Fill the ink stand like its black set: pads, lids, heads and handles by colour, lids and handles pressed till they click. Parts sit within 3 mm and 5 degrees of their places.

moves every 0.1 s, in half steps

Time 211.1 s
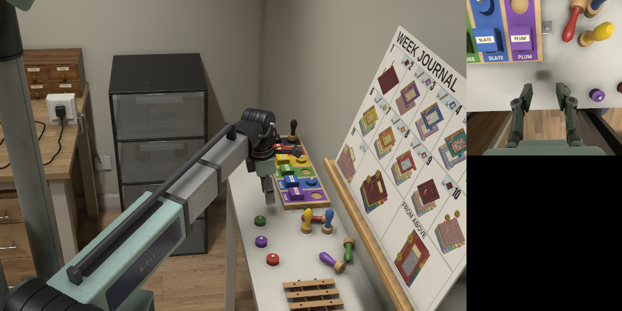C532 R530720547517598503513500401044e507666524

R455518413
R469518438
R482518464
R492516484
hold
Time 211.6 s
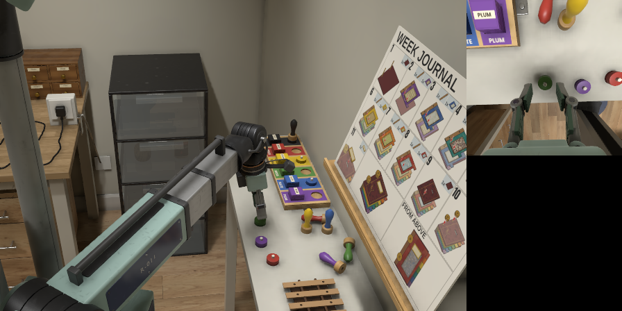C532 R524724535517598503513500401044e501670512

R500506498
hold
hold
hold
R500516498
R502528498
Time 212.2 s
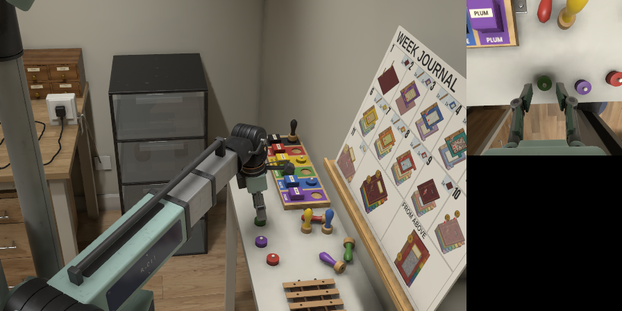C532 R524725535517598502513500401044e501670512

R502538498
R502536498
R502524500
R500512500500500500477
R500506500
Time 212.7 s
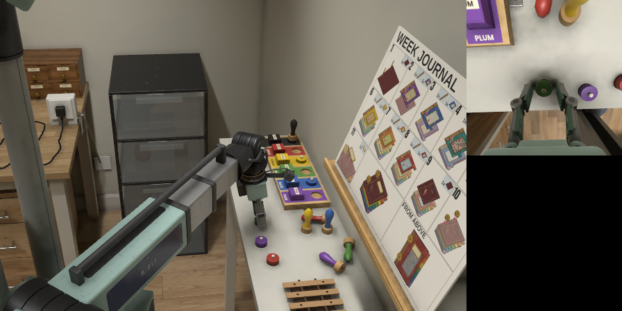C532 R524730535517598502513500401044e501675512

hold
hold
hold
R500502500
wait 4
R506486510
R514468522
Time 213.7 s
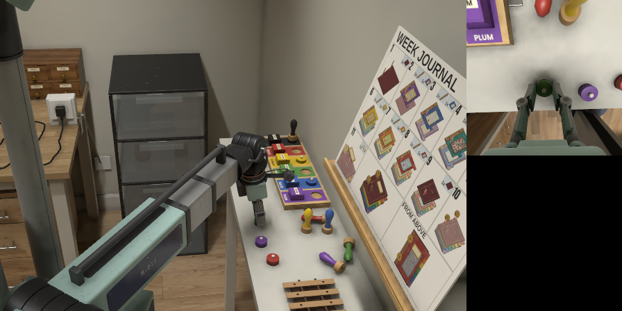C532 R524731535517598502513500401030e501675512

R531452548
R547444573
R561446597
R571454613
R577462621
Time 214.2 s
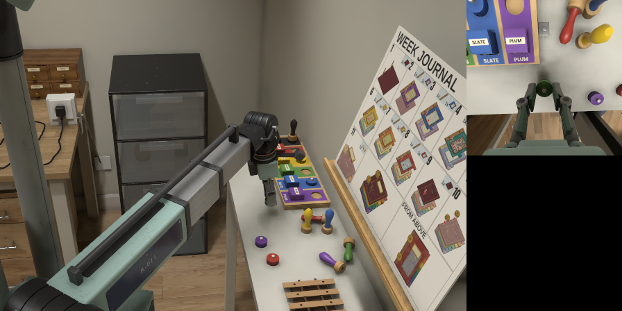C532 R531722546517599502513500401030e510667526

R579470625
R581478625
R581486625
R583494625
R583502625
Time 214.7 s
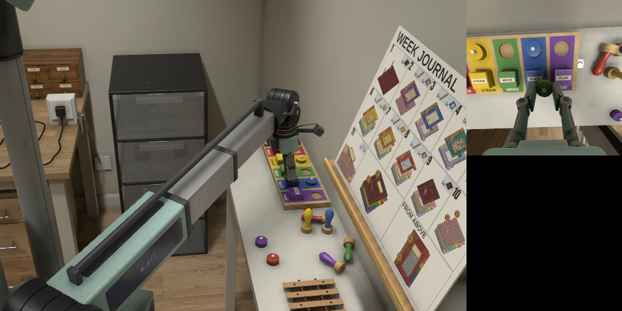C532 R548717573517599502513500401030e526663550

R577510617
R569518605
R551526577
R535530552
R518528526
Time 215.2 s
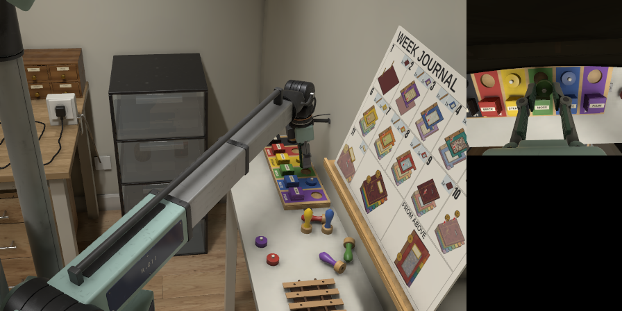C532 R561720592517599502513500401030e538666569

R508522510
R502516502
R500508500
hold
hold
R500506500
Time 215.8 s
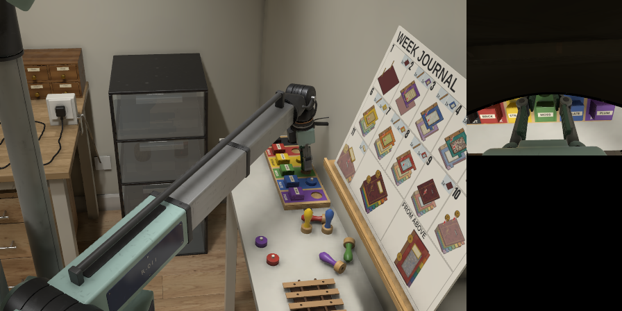C532 R562723593517598502513500401030e539669570

R502512502
R502516502
R502518502
R502518500
R500516500
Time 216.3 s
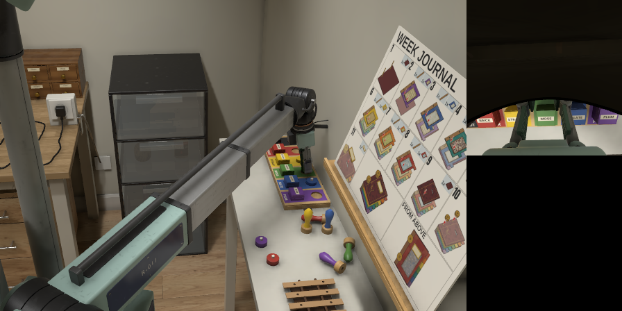C532 R562726593517598502513500401030e539671571

R500512500
hold
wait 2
R500502500500500500511
R500500500
hold
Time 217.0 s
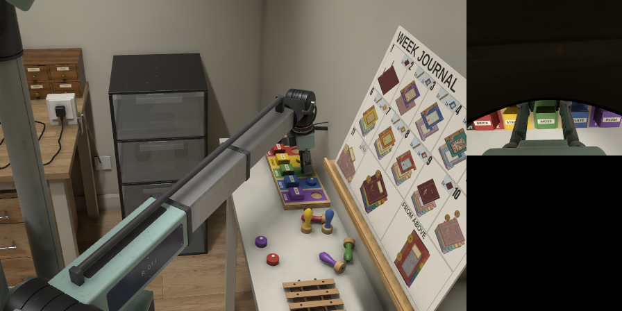C532 R562727593517598503513500401030e539672570

hold
hold
hold
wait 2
R496484492
R492468480
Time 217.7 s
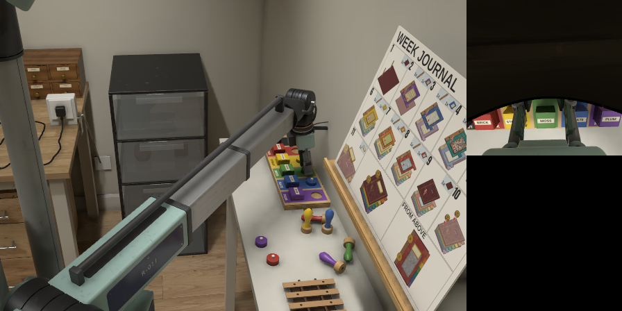C532 R562727593517598502513500401041e539672570

R479456454
R467456428500500500503
R455464401
R447474383
R441482373
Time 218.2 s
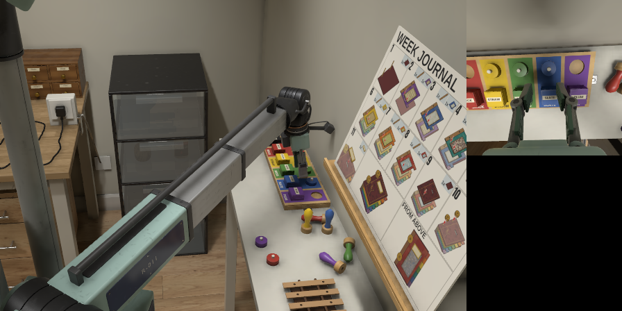C532 R555719577517598503513500401044e532665557

R439488371
R439492369
R439496369
R439500369
R437504369
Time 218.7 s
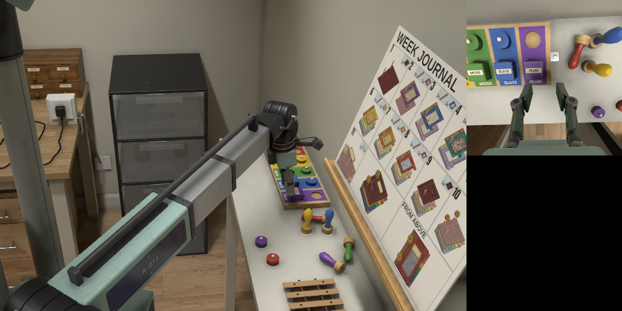C532 R544718554517598503513500401044e520664532

R437508371
R437510369
R437512371
R439514371
R441516381
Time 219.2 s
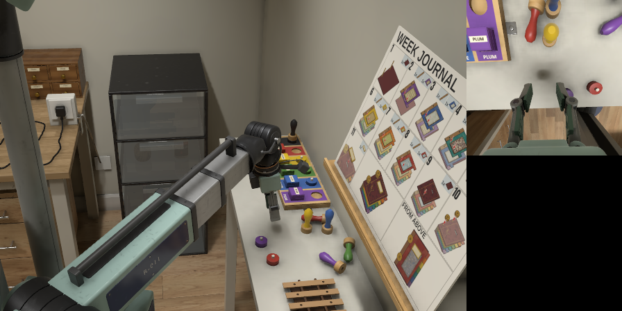C532 R532720528518598503513500401044e507666507

R449518395
R459518420
R473518444
R484516468
R494516484
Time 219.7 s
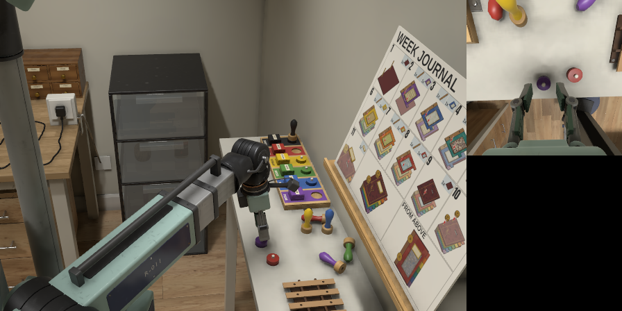C532 R524723513517598503513500401044e499669491

hold
hold
R500502500
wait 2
R500514504
R500528506
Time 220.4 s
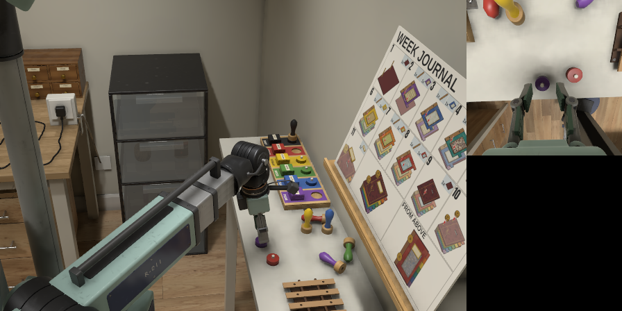C532 R524725512517598502513500401044e499671491

R500536508
R500536504
R500526502
R500514500500500500477
R500506500
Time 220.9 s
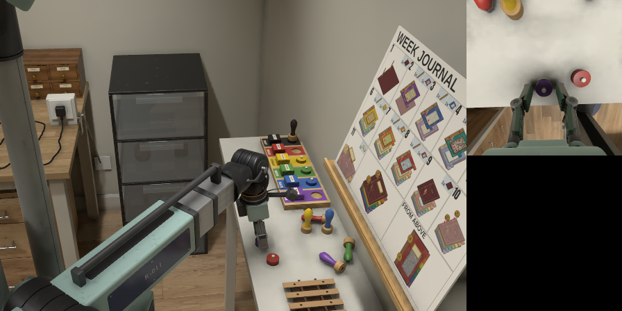C532 R524731513517598502513500401044e499675492

hold
R500502500
hold
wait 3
R508490512
R518476524
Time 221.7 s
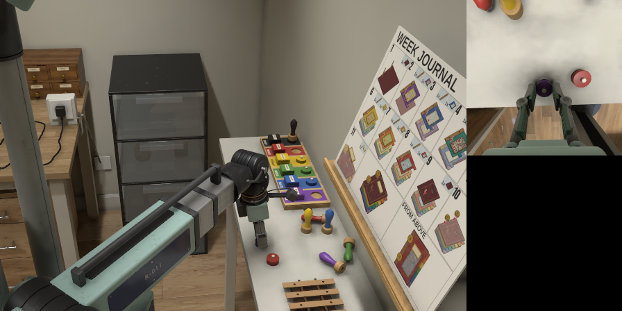C532 R524731513517598502513500401030e499676492

R539462548
R557456567
R573456587
R583458599
R587460605
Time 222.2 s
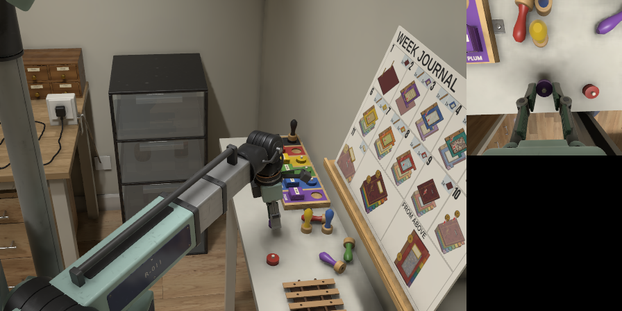C532 R534723526517598502513500401030e510669505

R591464607
R593470609
R595478609
R595484607
R593492605
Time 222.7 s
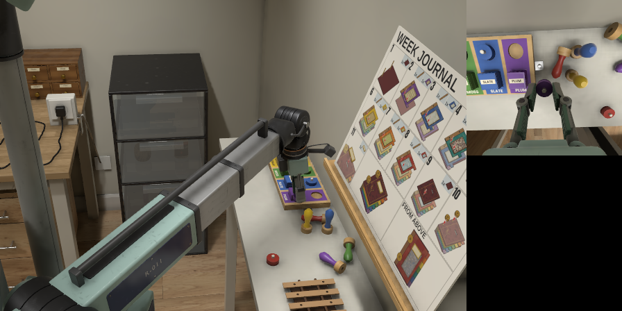C532 R552717547517599502513500401030e528664526

R583504593
R571518579
R549528553
R530532532
R514528514
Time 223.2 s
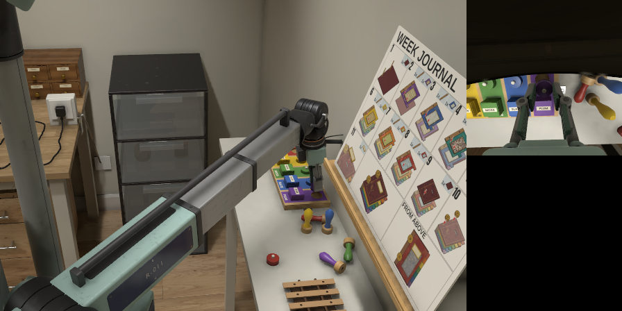C532 R565720561517598502513500401030e540666540

R506522506
hold
hold
hold
hold
R500506500
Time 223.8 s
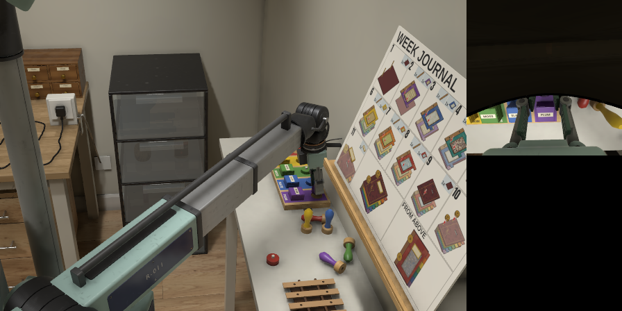C532 R566723562517598502513500401030e541669541

R502512500
R502518502
R502520502
R500520500
R500516500
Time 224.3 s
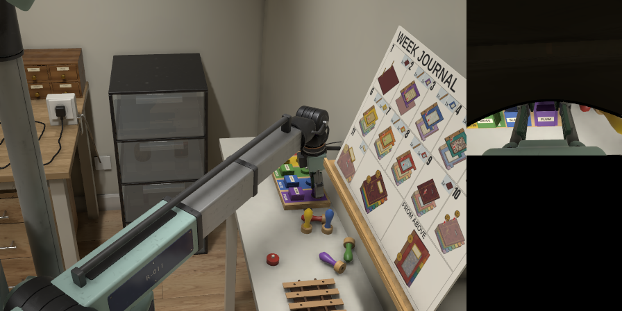C532 R566726562517598502513500401030e541671541

R500512500
R500506500
hold
hold
R500502500500500500511
R500500500
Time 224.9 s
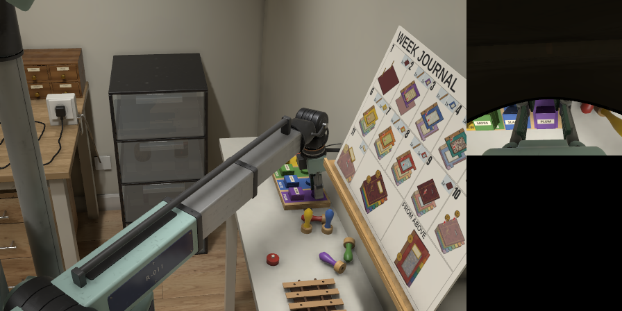C532 R566727562517598502513500401030e541672541

hold
hold
R500498500
hold
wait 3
R496484496
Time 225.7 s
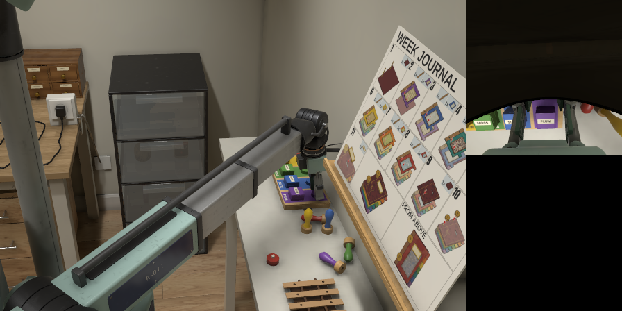C532 R566727562517598502513500401041e541672541

R488468488
R468456470
R445456451500500500503
R425466429
R411476411
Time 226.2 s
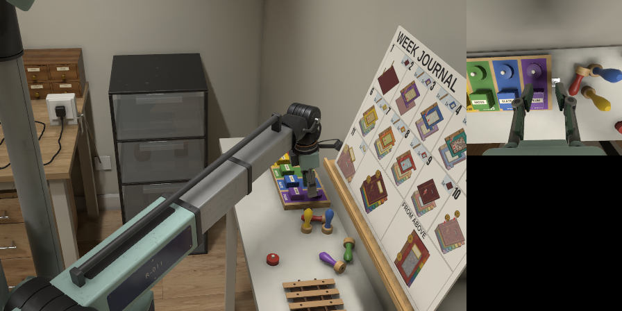C532 R558720554518598503513500401044e535666535

R407486399
R407494391
R413500385
R419504381
R429506375
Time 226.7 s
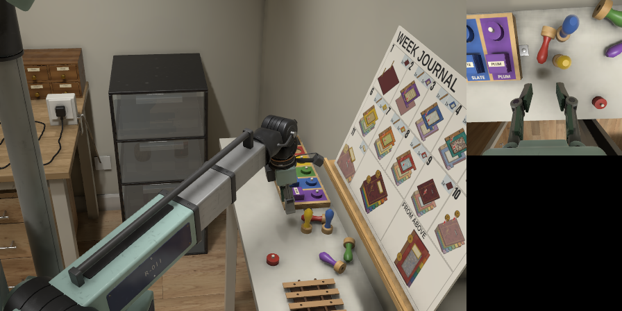C532 R542719535518598503513500401044e517665514

R437508371
R448510367
R456510364
R467512372
R475514384
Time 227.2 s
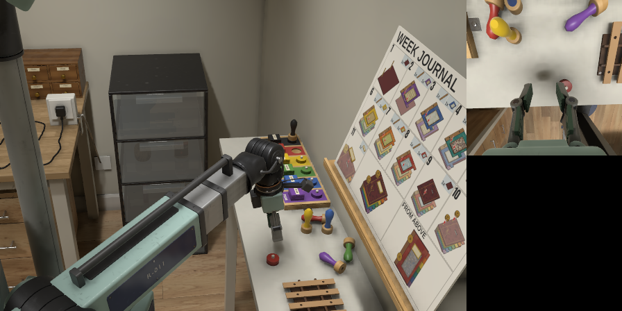C532 R531721507518598503513501401044e506667489

R483516412
R491516438
R496516466
R498514484
R500512494
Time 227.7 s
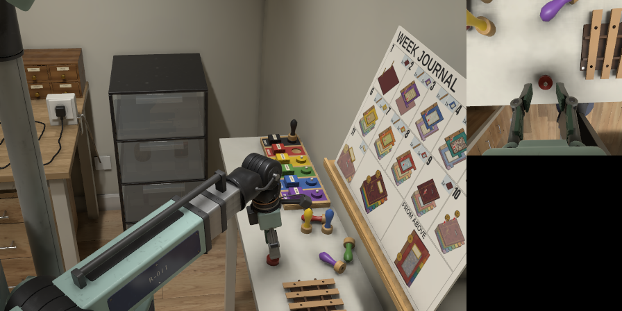C532 R530724497517598503513500401044e503670477

hold
hold
R500500500
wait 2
R502514498
R504528498
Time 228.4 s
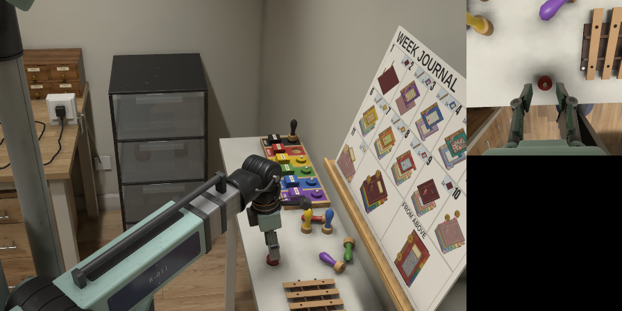C532 R530725497517598502513500401044e503671477

R504538498
R502536498
hold
R500514500500500500477
hold
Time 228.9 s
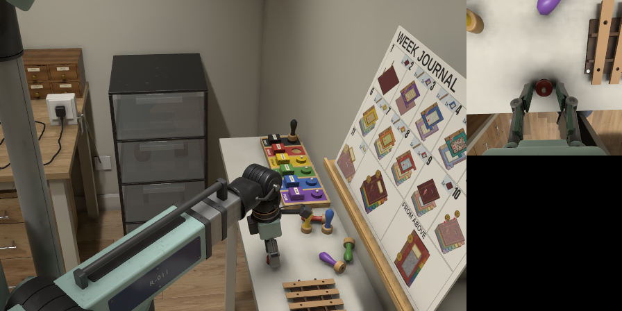C532 R530731497517598502513500401042e504675477

R500504500
hold
hold
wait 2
R504486512
R508472528
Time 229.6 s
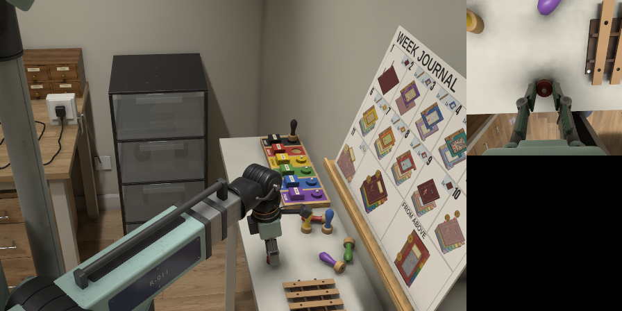C532 R530731497517598502513500401030e504676477

R519460560
R529456590
R537460616
R542466632
R542470642
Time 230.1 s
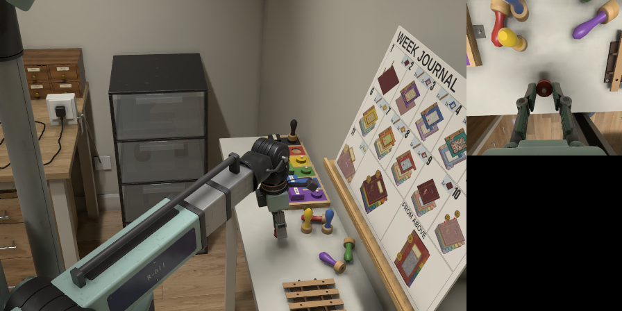C532 R536722516517598502513500401030e510669493

R542474644
R540478646
R538480646
R536482648
R534484648
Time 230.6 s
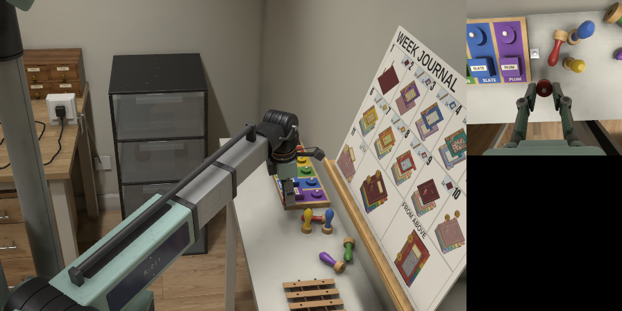C532 R544718545517598502513500401030e519665520

R532486648
R530488650
R530490650
R528492650
R528492650
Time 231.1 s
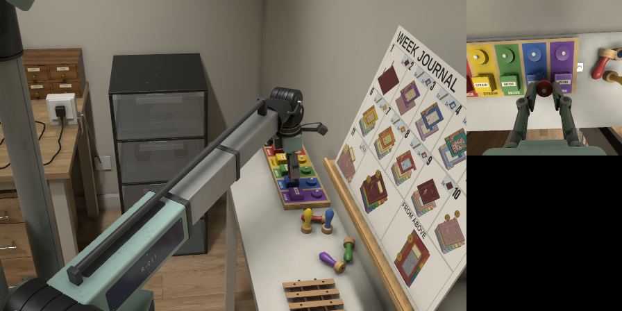C532 R550716574517598502513500401030e526662549

R528494650
R526496652
R524498652
R524502650
R522508648
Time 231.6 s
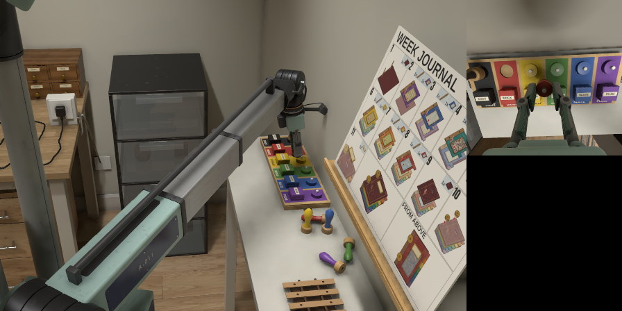C532 R554715600517598502513500401030e532661577

R520516640
R517526624
R513532592
R509536558
R504532530
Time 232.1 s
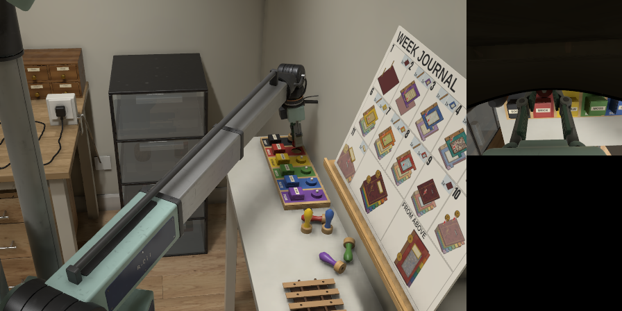C532 R558721623517598502513500401030e536665599

R502524512
R500514504
hold
hold
hold
R500506500
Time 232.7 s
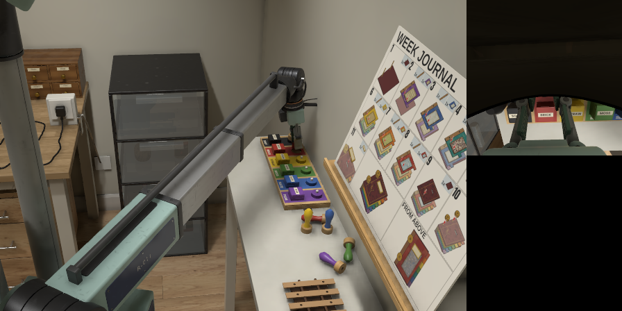C532 R558723624517598502513500401030e536668600

R502512500
R502518500
R502518500
R500518500
R500516500
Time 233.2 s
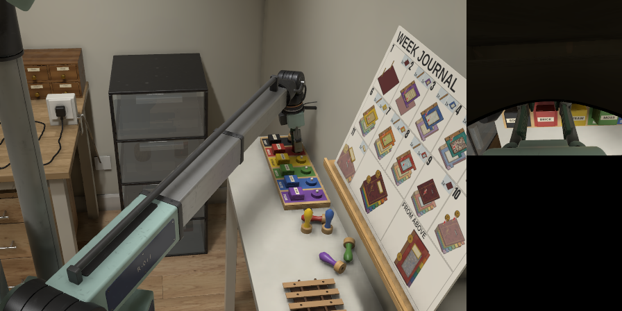C532 R558726624517598502513500401030e536671600

R500512500
R500508500
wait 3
R500502500500500500512
R500500500
hold
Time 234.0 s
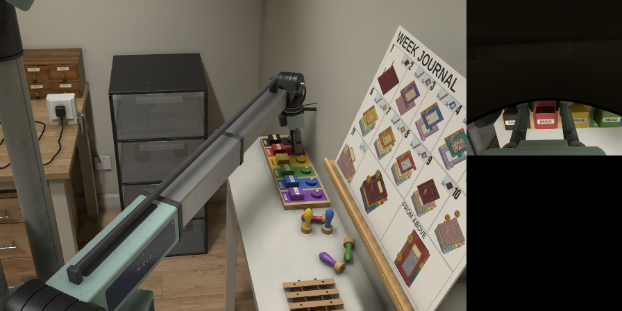C532 R558727624518598503513500401030e536672600

hold
hold
hold
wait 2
R500484490
R498468474
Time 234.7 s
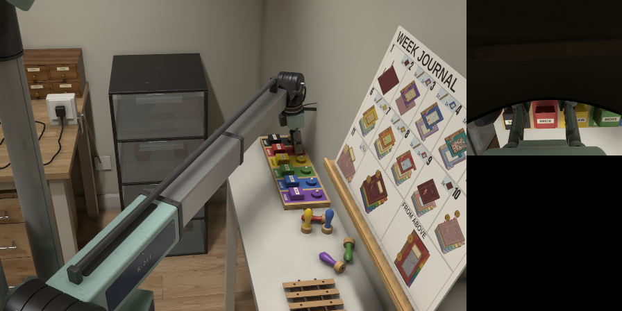C532 R558726623518598502513500401042e536672600

R497456442
R497454410500500500493
R497460380
R494468362
R494474354
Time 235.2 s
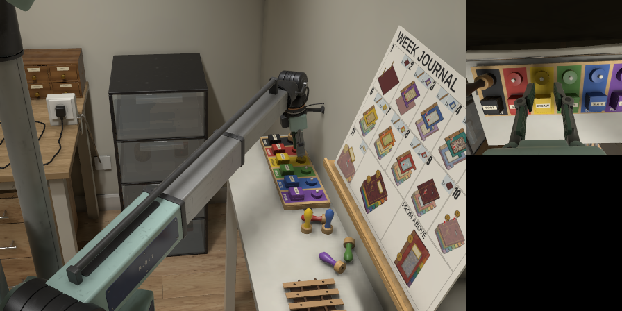C532 R557719607518598503513500401035e535665583

R494478350
R494478350
R496480350
R496482350
R496484350
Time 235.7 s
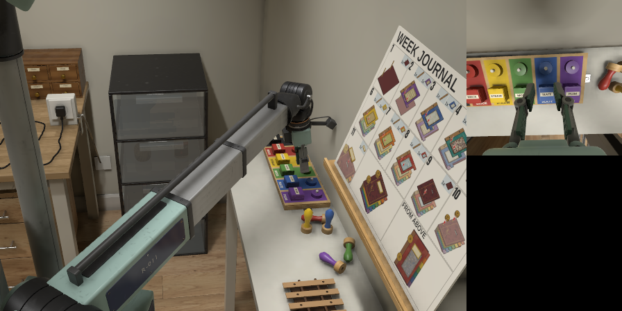C532 R556715575518598503513500401035e533661555

R496484348
R496484350
R496484348
R496484352
R496488358
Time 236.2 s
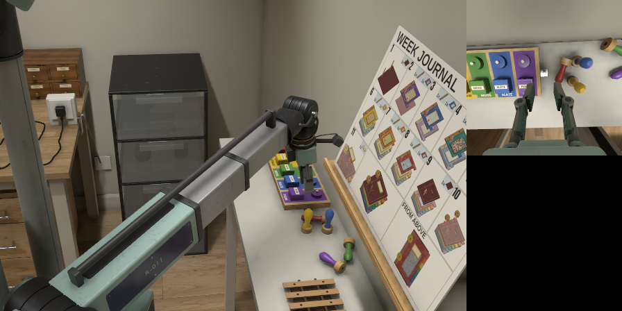C532 R556712548518598503513501401035e531659527

R497490372
R497496398
R499502428
R500508458
R500512480
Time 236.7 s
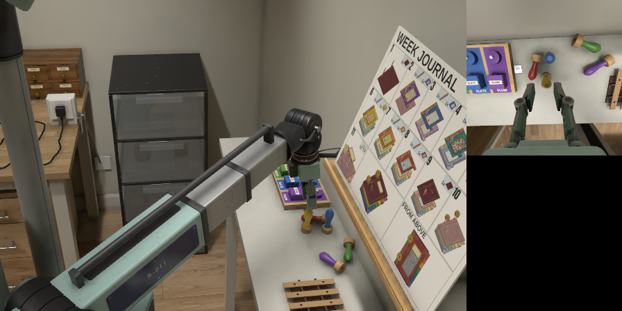C532 R555711529517598503513500401035e529659509

hold
hold
hold
hold
R502516500
R502530498
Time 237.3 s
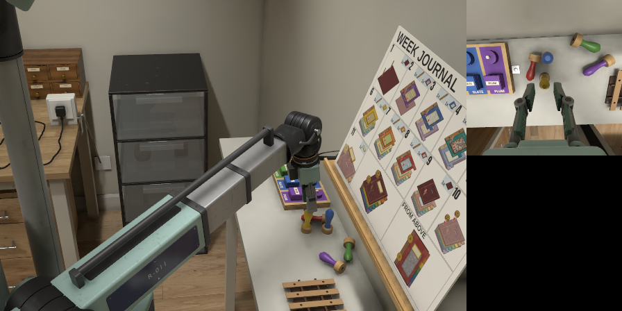C532 R555713528518598502513500401035e529660508

R502546498
R502552498
R500546498
R500536500
R500522500
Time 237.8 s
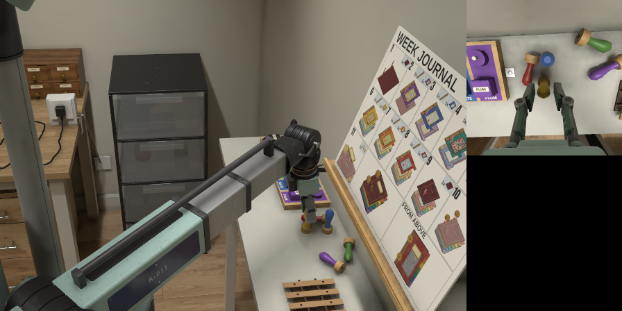C532 R556721528517598502513500401035e529667508

R500512500500500500478
R500506500
hold
R500502500
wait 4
R500484506
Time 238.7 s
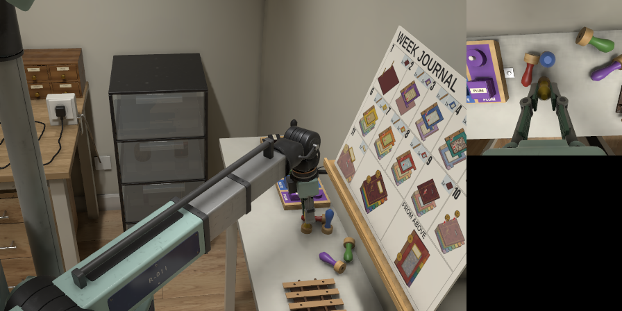C532 R556723528518598502513500401021e529668508

R502464518
R505446546
R509438576
R511444608
R511450628
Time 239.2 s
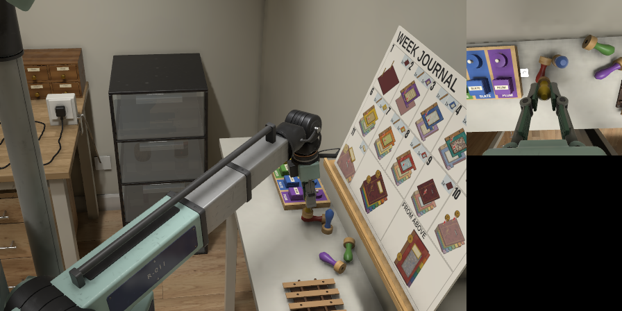C532 R557714537518598502513500401021e531661517

R512462640
R512470646
R510478650
R508484650
R508490652
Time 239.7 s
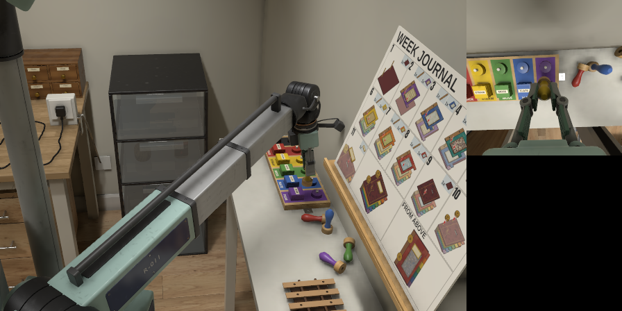C532 R559708565517598502513500401021e535655544

R506494650
R506498652
R506500650
R504504642
R503508626
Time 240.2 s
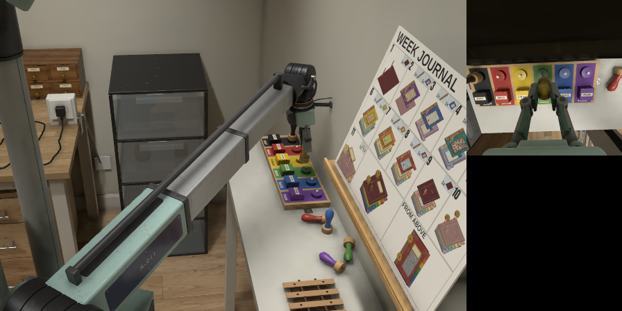C532 R560707592517598502513500401021e537654572

R503512598
R503514570
R502514540
R500514520
hold
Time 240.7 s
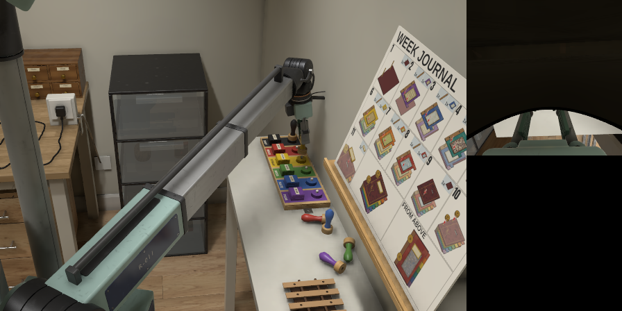C532 R560710608517598502513500401021e538656585

hold
hold
hold
R500508500
R500514500498500498500
R500520502
